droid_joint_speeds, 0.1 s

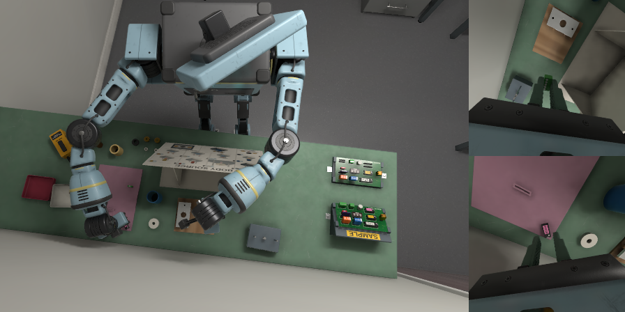R joints 111 39 -112 55 -77 74 161, 614 -394 64, -1 0 -100, -54 84 0, 26. L joints 116 -3 -84 49 -88 99 -31, 581 -14 235, 0 0 -100, -99 -12 0, 13. Torso joints 463. Base. Camera 611 62 1302, -23 0 -97, -1 100 0

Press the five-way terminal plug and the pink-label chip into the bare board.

[0.00, 0.00, 0.00, 0.01, 0.00, 0.00, 0.01, 0.76, 0.00, 0.00, 0.00, 0.01, 0.00, 0.00, 0.01, 1.00, 0.000, 0.000, 0.000, 0.00]
